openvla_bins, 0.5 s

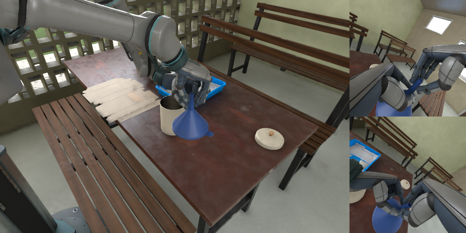R 48 -55 609, 0 78 63, 90 -27 34, 10, tips 15 33 122, 21 58 122, 4 57 123, -13 55 120, -28 57 107. L 50 -36 632, 22 83 -52, -97 13 -20, 1, tips 15 -30 122, 16 -58 121, 7 -33 72, -8 -29 66, -17 -30 59. Camera 624, 1 -78 -62

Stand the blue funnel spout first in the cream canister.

128 129 127 129 128 128 0 128 130 127 128 127 128 128 127 127 128 128 128 128 128 128 127 124 131 126 128 128 16 127 138 129 127 118 130 128 128 128 127 128 129 127 128 127
